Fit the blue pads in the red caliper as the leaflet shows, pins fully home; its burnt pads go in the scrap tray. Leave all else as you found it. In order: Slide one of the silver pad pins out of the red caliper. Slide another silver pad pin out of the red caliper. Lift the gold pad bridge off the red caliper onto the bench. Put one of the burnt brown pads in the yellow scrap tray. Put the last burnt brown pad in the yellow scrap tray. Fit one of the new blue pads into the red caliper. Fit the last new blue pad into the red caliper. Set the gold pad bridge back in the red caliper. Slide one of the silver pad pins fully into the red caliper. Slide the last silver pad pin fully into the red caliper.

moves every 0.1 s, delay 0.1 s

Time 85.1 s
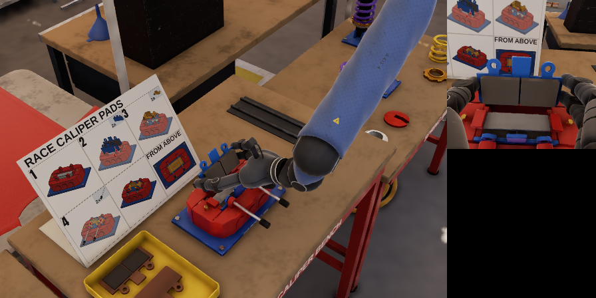C542 R494712470430545556563500578126t500423677i515571679m485571678e601591480

R500501498501500501500
R500504498
R501509498e495515506
R501510497500500501500e496521511
R502511497e496524512
R502508497501500501500e497522512
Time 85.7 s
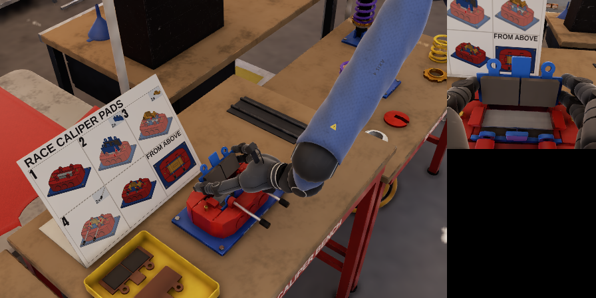C542 R494715470430544556563500578126t500423677i515571679m485571678e599595482

R501505497501500501500e497516508
R501502497
hold
hold
hold
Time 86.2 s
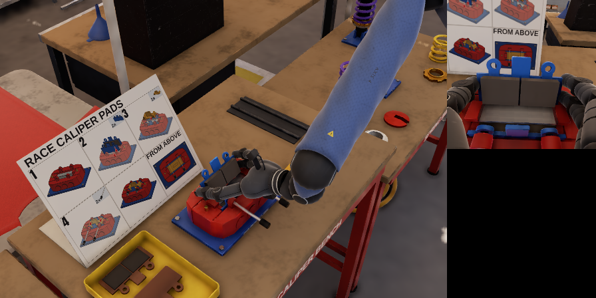C542 R494719470429543556563500578126t500423677i515571679m485571678e598601484

Rt500516502i500487501m500487501
Rt500501500i500500501m500500501
R500497498t500499500i500502500m500502500
Rt500498500i500503500m500503500
Rt500497500i500503500m500503500
R501498498t500493500i500507500m500508500
